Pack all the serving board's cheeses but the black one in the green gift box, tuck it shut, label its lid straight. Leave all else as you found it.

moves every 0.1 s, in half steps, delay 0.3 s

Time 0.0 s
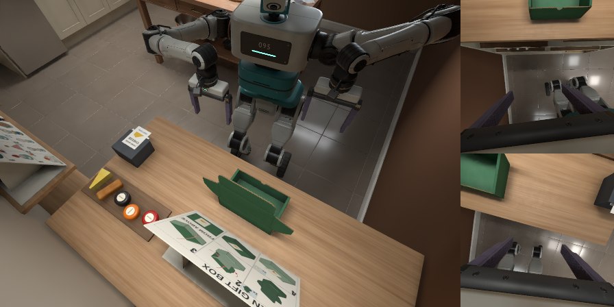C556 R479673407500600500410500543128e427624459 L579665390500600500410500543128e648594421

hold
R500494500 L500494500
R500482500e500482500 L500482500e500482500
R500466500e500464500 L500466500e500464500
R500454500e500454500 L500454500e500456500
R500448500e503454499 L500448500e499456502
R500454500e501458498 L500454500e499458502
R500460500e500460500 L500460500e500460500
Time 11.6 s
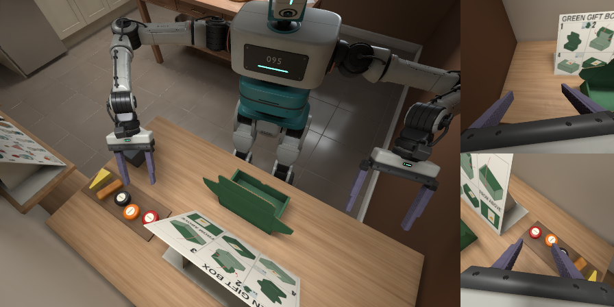C556 R417678333505584446401499489076e408611444 L592653301477576440406500535128e667619383

R458546454504476501500
R476528472502486501500
R493510489
R499498497499500502500
R500498500
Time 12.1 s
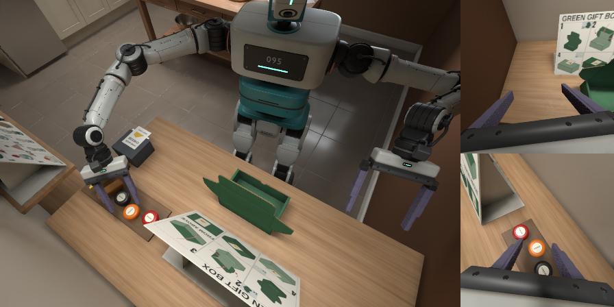C556 R405692321518587453406501466076e415621423 L592653300477576440406500535128e667620383

hold
hold
hold
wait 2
R501526503
R500550504
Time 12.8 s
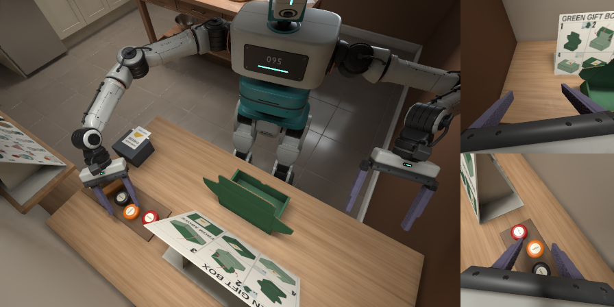C556 R405692321517587453406500466076e415621423 L592653301477576440407500535128e667620383

R500556504
R501548503
R502542501
R501534498
R500520500
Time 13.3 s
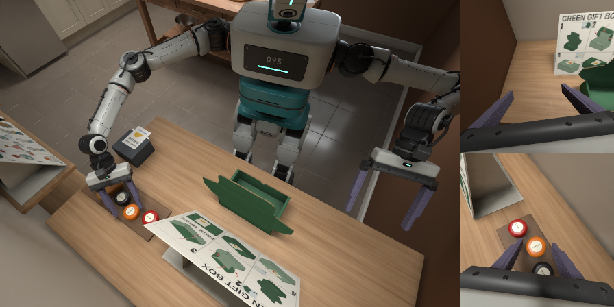C556 R405702322517587453406500466076e416626423 L592653301477576440406500535128e667620383

hold
hold
R500500500500500500476
Re501492498
hold
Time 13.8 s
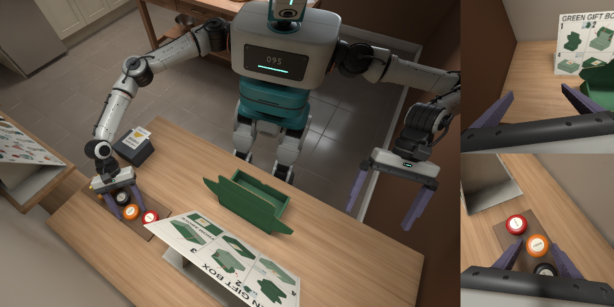C556 R405707321517586453406500466076e416629422 L592653301477576440406500535128e667620383

hold
hold
hold
hold
hold
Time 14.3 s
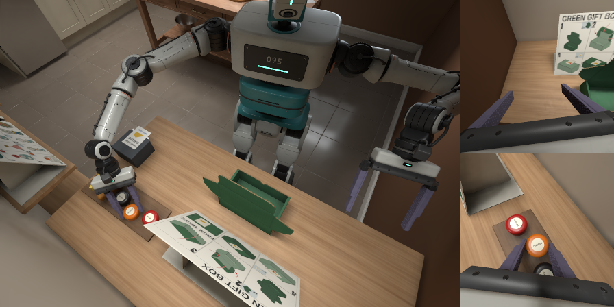C556 R405707321517587453406500466056e416628422 L592653301477576440407500535128e667620383

R500476500
R502450501
R514430508500504500500
R532426517502508501500
R561448530503514499500
R590478545503520499500e480456546
R602494552503522499500e486458542
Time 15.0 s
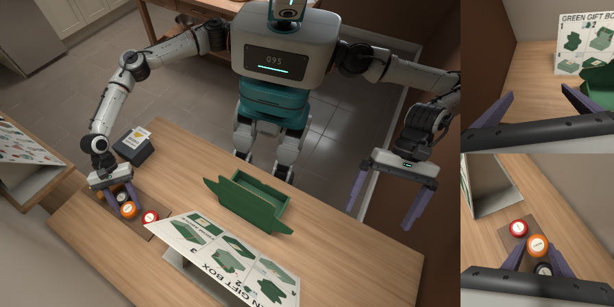C556 R407696322516587452405500468056e413620427 L592653301477576440407500535128e667620383

R604494554503522497500
R602494558505524498500
R602494558505524498500
R600494557503524499500
R602494554503524499500
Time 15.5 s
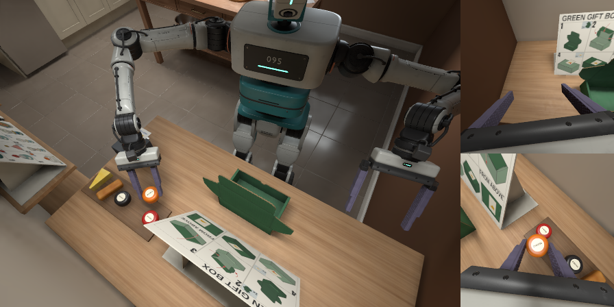C556 R431690335506587452401500487056e410610438 L592653301477576440407500535128e667620383

R604494546503524499500
R607494539503524499500e530480432
R610494525502524501500
R610492510500526500500
R609494490500526500500
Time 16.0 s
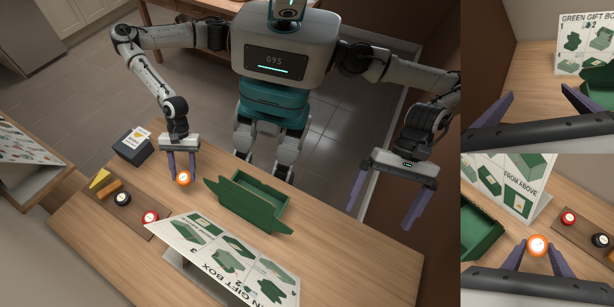C556 R460688348495588453401500510056e413606429 L592653301477576440406500535128e667620383

R607496472498524499500e598496389
R603498454498524499500e609498400
R597500441498524499500e612508414
R588500431496522499500e610514430
R580502425496520500500e607518444
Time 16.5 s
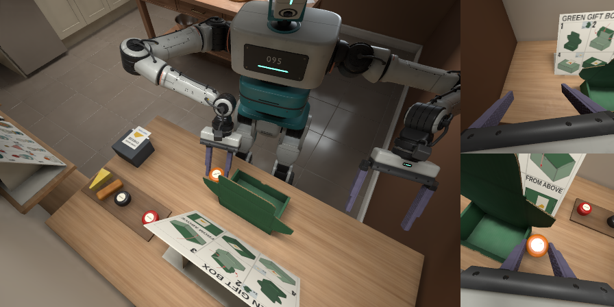C556 R489687346483588456406499534056e437604399 L592653301477577440406500535128e667620383

R567502429496518500500e595520459
R552502443496514500500e576516473
R528500466496506499500e541508488
hold
R497498497498500499500
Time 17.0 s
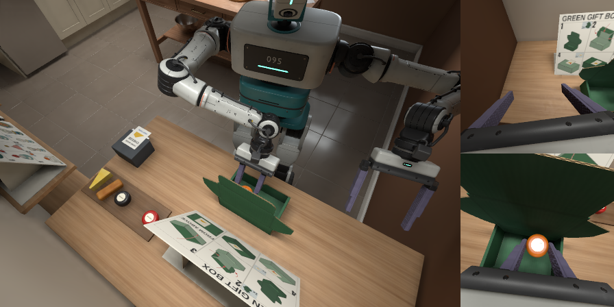C556 R511687327474587459415499552056e464609385 L592654301477577440406500535128e667620383

hold
R500500500
hold
R500504500
R497526497
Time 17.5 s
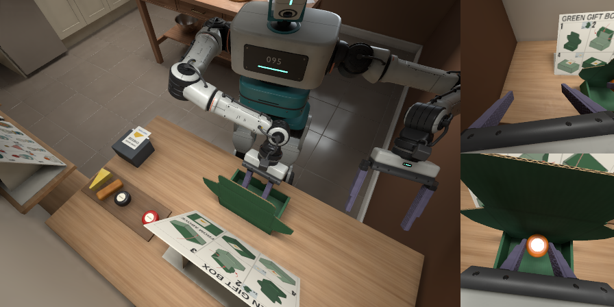C556 R513687324473587458416500554056e466609384 L592653301477576440407500535128e667620383

R498550495
R498564495
R499564497
R500556500e508530497
R500544500e507520498
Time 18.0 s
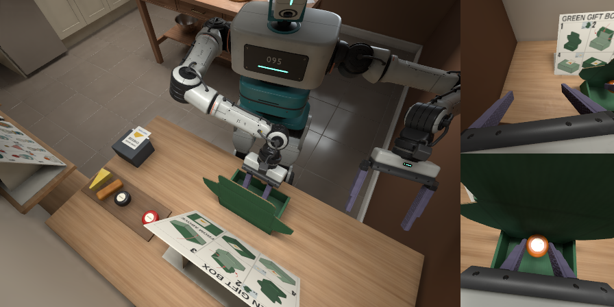C556 R513695324473587458416500554056e467615383 L592653301477576440406500535128e667620383

R500536500e504516500
R500528500500500500510
R500514500500500500509
R500504500
hold
